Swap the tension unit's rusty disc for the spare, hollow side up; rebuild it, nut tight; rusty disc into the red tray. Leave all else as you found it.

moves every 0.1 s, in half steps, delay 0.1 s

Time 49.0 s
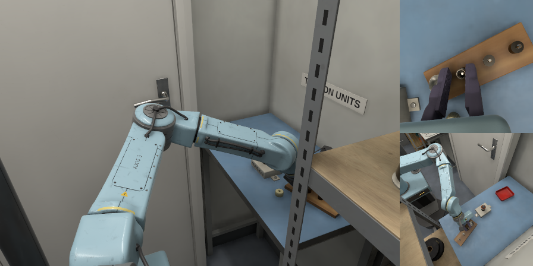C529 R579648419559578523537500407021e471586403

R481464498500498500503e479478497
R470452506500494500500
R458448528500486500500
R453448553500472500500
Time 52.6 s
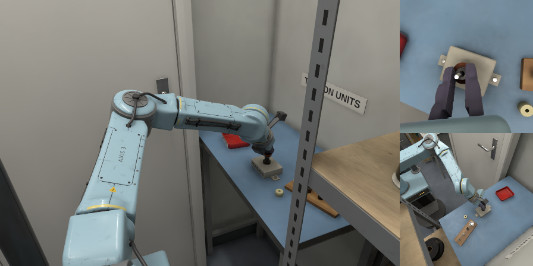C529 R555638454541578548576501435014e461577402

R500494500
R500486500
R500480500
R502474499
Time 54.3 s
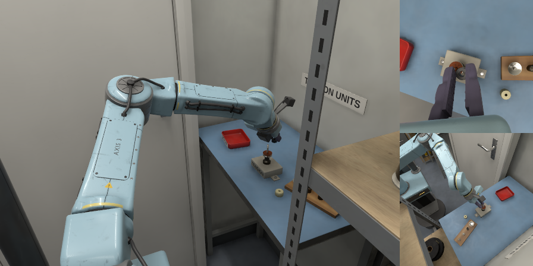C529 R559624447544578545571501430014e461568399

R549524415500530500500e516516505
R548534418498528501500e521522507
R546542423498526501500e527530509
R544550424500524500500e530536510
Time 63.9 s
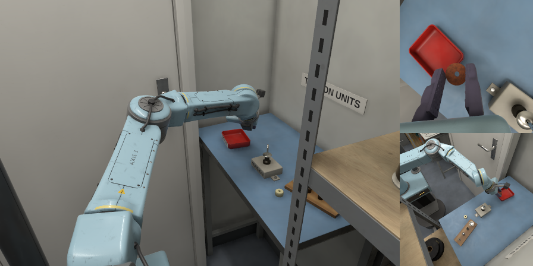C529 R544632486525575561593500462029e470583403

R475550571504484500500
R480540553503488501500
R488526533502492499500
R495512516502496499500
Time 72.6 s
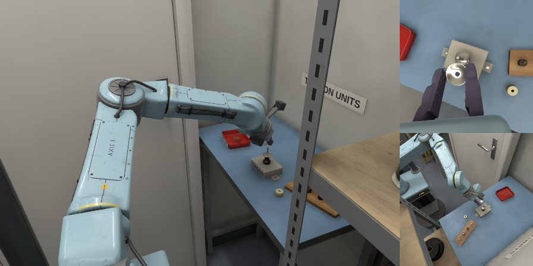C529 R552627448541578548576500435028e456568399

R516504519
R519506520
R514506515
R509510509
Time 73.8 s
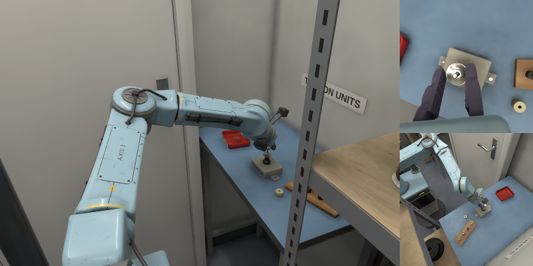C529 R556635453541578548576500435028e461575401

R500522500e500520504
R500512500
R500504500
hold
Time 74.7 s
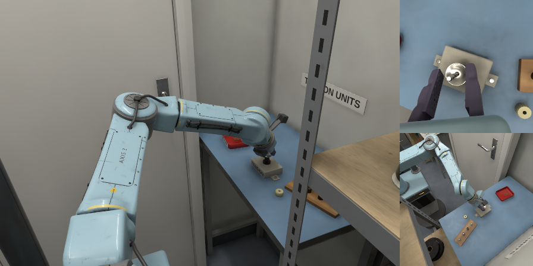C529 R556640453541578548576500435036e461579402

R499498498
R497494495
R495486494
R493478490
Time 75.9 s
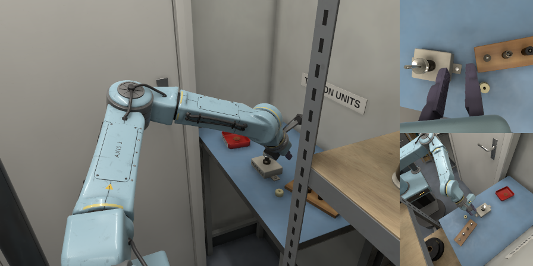C529 R565631431551578538560500420023e461571400

R553530422500526500500e537524506
R550530426498522501500e537526506
R538526443498518501500e531522504
R528520459500514500500
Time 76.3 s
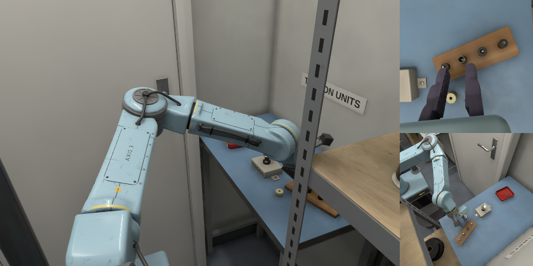C529 R577637414557578527543500410023e469576402

R515514477
R506506490499502498500
hold
R498498501500500500500
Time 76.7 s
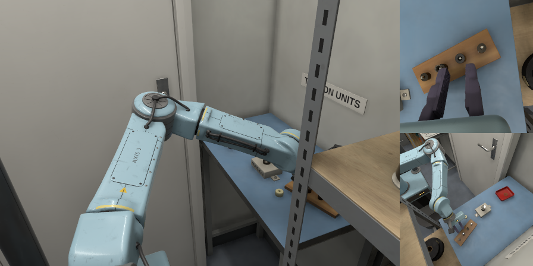C529 R581640408559578523537500407023e472579402

hold
R502504504
R507516505
R513524507
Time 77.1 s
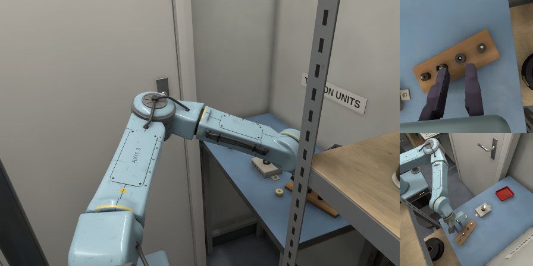C529 R581640408559578523537500407023e472579402

R515526508
R515524508
R511518508
R509514504
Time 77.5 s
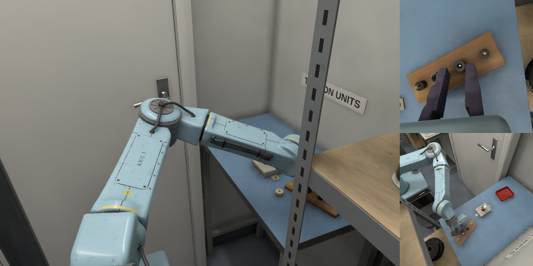C529 R584645410559578523537500407023e476583402

R509512504
R509510504
R504504503
hold
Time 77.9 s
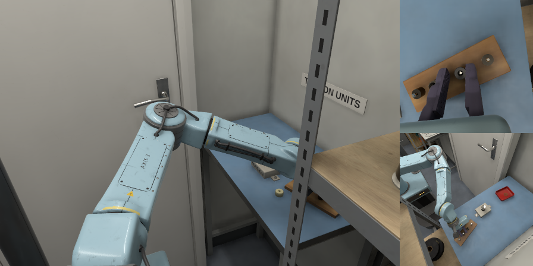C529 R586648411559578523537500407023e478586403

R498498501500500500477
R498500501
hold
hold
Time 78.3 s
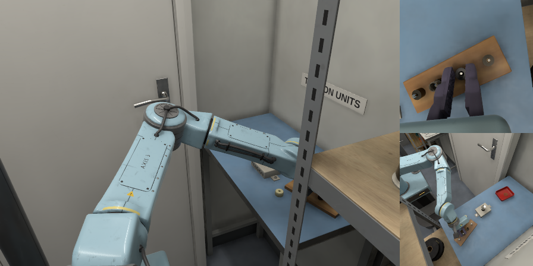C529 R586648411559578523537500407015e477586403

hold
hold
hold
hold
R500484500
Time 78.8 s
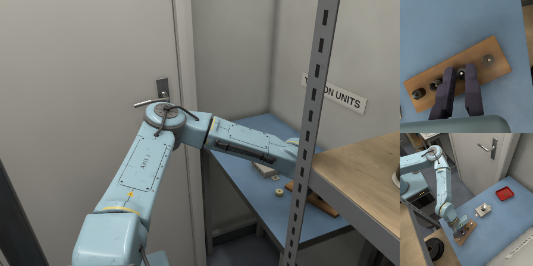C529 R586648411559578523537500407014e477586403

R500468500
R498462501e492476497
R496464506e492480497
R484460522500494500500e485472496
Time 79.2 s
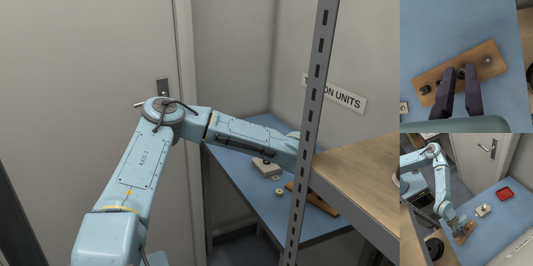C529 R585643411559578523537500407014e477582402

R471458535500486500500e475464495
R455454552500478500500e463462494
R445456564500474500500
R440460573500472500500
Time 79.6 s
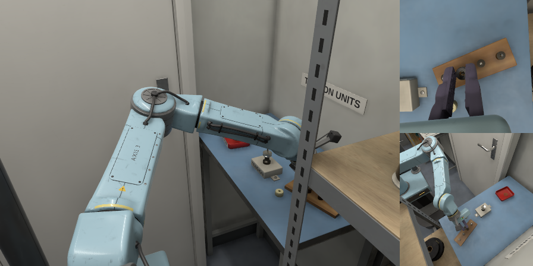C529 R579634418556578529545500411014e471575401

R439470574500472500500
R437480574500472500500e463482494
R433486576501474502500e464490496
R439492574500476500500e470496497
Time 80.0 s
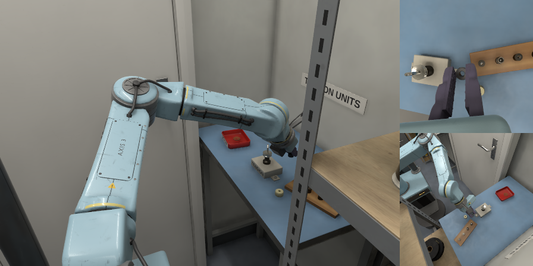C529 R566627434549578540563500422014e463568399

R445496564500480500500e472500498
R457500548500484500500
R473502531500490500500
R488502515
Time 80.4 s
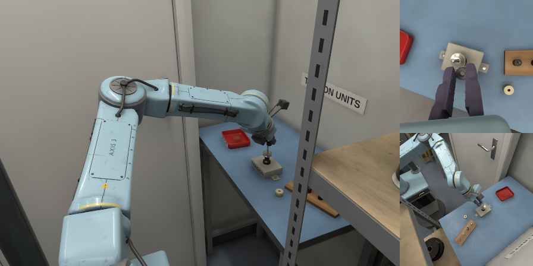C529 R554625448542578546574500433014e457568399

R496500504501498502500
hold
hold
R506502508
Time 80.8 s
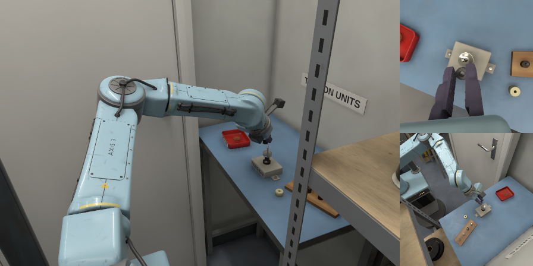C529 R552626450541578548576500435014e456567399

R513504516
R515508517
R513508513
R508508507
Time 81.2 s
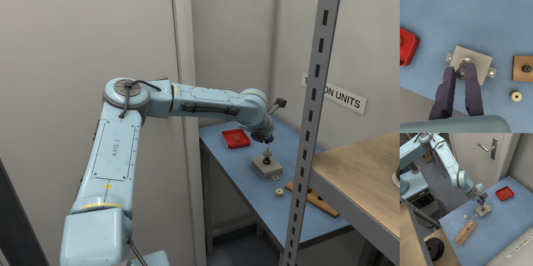C529 R554627453540578548576500435014e459569399

R504510503
R500512500
R500514500
R500520500
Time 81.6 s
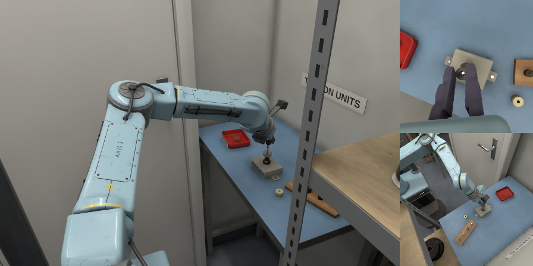C529 R555629454541578548576500435014e460571400

R500526500
R500528500e496522504
R500526500
R500524500
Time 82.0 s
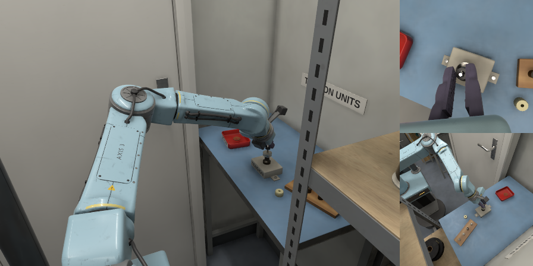C529 R555634454541578548576500435014e460574401

R502520499
R500512500
hold
hold
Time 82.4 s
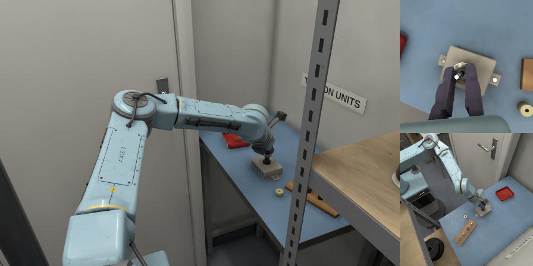C529 R555638454541578548576500435014e461577402

R500502500500500500510
R502502499500500500508
R502500499
hold
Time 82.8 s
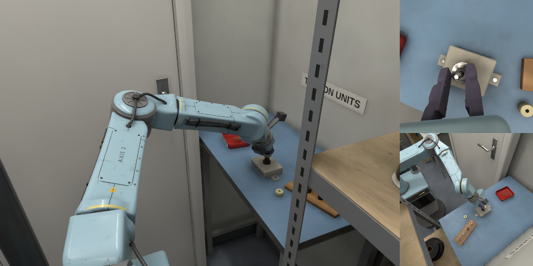C529 R555638454541578548576500435023e461577402

R499496498
R498494496
R494486492
R490476489
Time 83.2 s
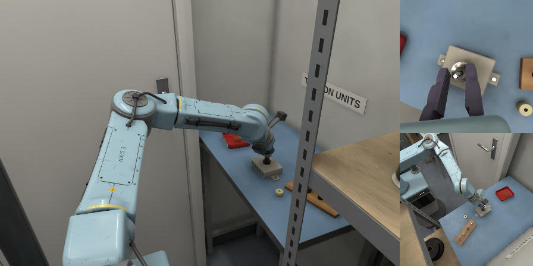C529 R555638453541578548576500435022e460577401

R494466479500504500500
R503460461500510500500
R519468441500520500500e487480493
R543488425500532500500e498504501
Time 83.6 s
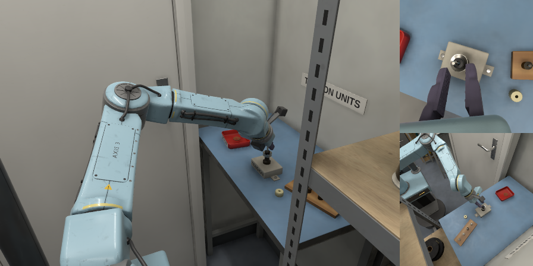C529 R554631448542578547574500432022e458570400

R555508418499538498500
R558524415499538498500
R554536417500534500500
R549540428498528501500e530534510
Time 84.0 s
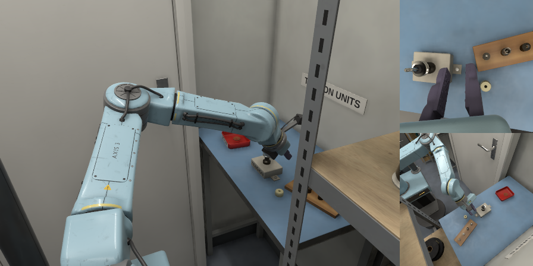C529 R565631430553577534554500416022e459573400

R540536442498522501500e527536509
R528528457500516500500e519526506
R516516474500510500500
R504506491
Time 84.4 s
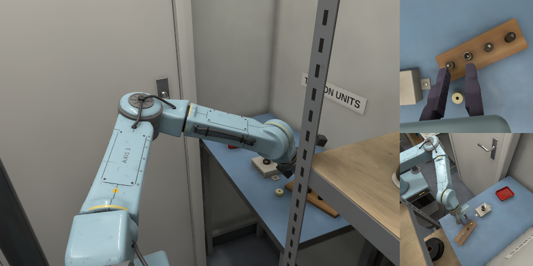C529 R574639417558578524538500408022e465579402

hold
hold
hold
R506510504
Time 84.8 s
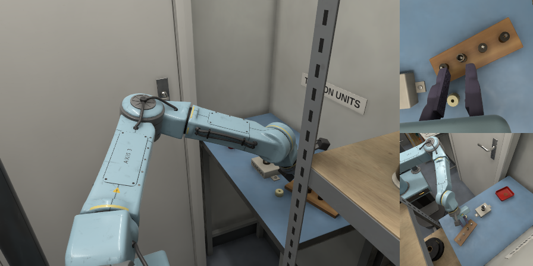C529 R574640416558578523537500407022e465579402

R511520508
R515524508
R515524508
R514522506
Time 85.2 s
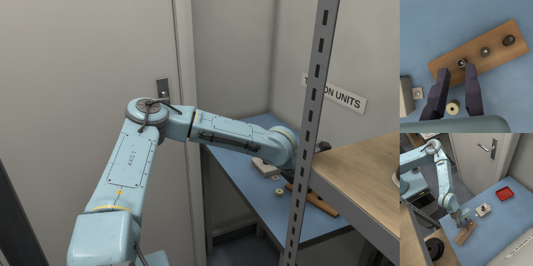C529 R577644417558578523537500407022e468582403

R510518506
R510512506
R509510504
R505508502
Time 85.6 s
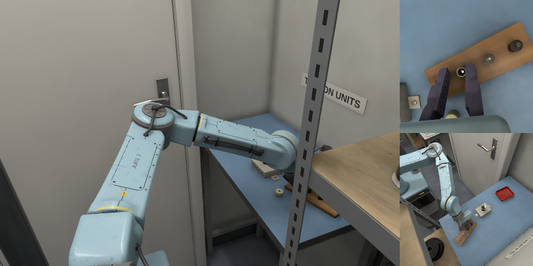C529 R579647419558578523537500407022e471586403

R501502502
R499500503
R498500501500500500477
hold
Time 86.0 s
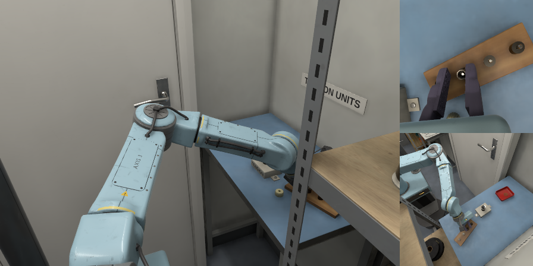C529 R580648419558578523537500407022e471586403

R500500500
hold
hold
hold
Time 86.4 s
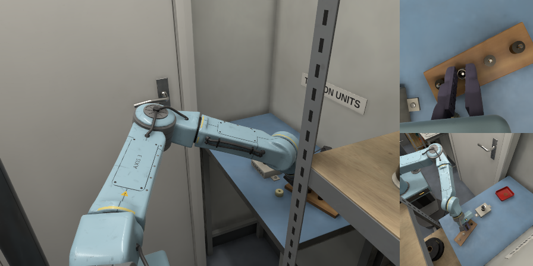C529 R580648419558578523537500407012e471586403

hold
hold
R500482500
R500466500
R498460501e494476496
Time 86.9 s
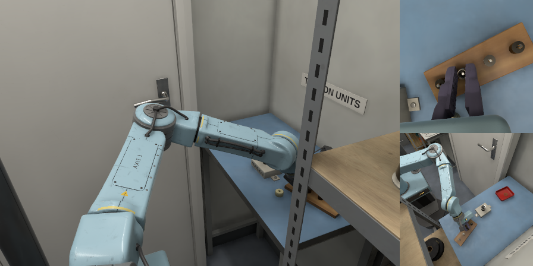C529 R580647419558578523537500407012e471585403

R495464507
R484458522500492500500
R471452535500482500500
R455452549500474500500
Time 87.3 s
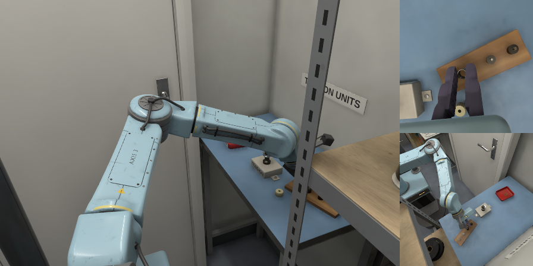C529 R578638421558578524539500408012e469579402

R446452561500470500500e466460490
R439458569500466500500e466466490
R435470575500464500500e469472491
R436484573500468500500
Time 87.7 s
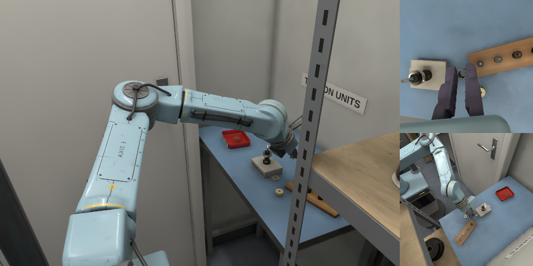C529 R567628434551578536558500419012e462570400

R440492568502472499500
R453498553502480499500
R468502534501486502500
R486502516
